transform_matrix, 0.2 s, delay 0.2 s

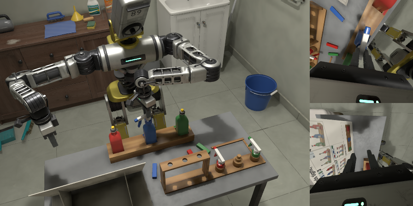R 370 -411 282, 0 1 -100, -97 -24 0, 34. L 300 -1 227, -1 3 -100, -96 -28 0, 13. Base. Camera 1187 -176 1101, -72 18 -67, 29 95 -6
right matrix: 0.245 -0.970 0.001 0.370 -0.970 -0.245 0.008 -0.411 -0.007 -0.003 -1.000 0.282; gripper: 0.034
left matrix: 0.283 -0.959 -0.014 0.300 -0.958 -0.283 0.035 -0.001 -0.037 0.004 -0.999 0.227; gripper: 0.013
base: 0.000 0.000 0.000

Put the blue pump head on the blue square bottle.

left matrix: 0.283 -0.959 -0.014 0.299 -0.958 -0.283 0.035 0.000 -0.037 0.004 -0.999 0.219; gripper: 0.008
